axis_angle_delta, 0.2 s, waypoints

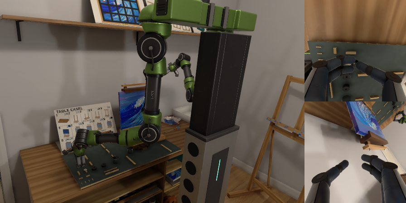R 653 -314 487, 42 69 -58, -68 67 31, 30, tips 0 -25 146, 12 23 146, -12 23 146. L 408 450 67, 14 -1 -99, 99 -2 14, 2, tips 0 10 130, 12 -8 131, -12 -10 131. Base. Camera -619 762 773, 75 -59 -29, -61 -79 6

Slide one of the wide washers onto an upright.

right position: 0.0 0.0 0.0; gripper: 3.0; thumb: 0.0 0.0 0.0; index: 0.0 0.0 0.0; middle: 0.0 0.0 0.0
left position: 3.5 -3.5 5.1; rotation: -0.21 0.17 -0.96 9.3; gripper: 0.0; thumb: 0.0 -0.5 -0.3; index: 0.0 0.3 -0.2; middle: 0.0 0.3 -0.1
